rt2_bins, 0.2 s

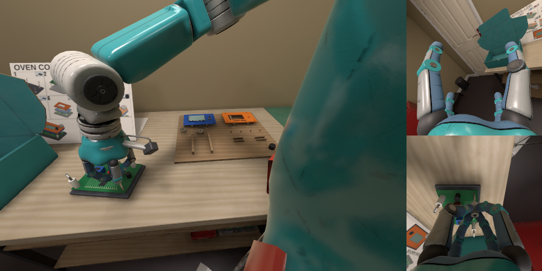R 414 -118 81, 17 13 -98, 22 96 16, 8, tips 0 -11 122, 12 0 123, 0 11 123, -9 0 123. L 344 406 368, 95 -31 -7, -29 -94 17, 126, tips 0 73 123, 73 0 123, 0 -73 123, -73 0 123. Base. Head -55 36. Camera 126 -72 343, 46 -66 -59, -82 -57 0

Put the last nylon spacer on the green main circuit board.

0 128 128 119 128 128 128 255 128 128 128 128 128 128 128 128 128 128 128 128 128 128 128 128 128 128 0 128 128 128 128 128 128 128 128 128 128 128 128 128 128 128 128 128
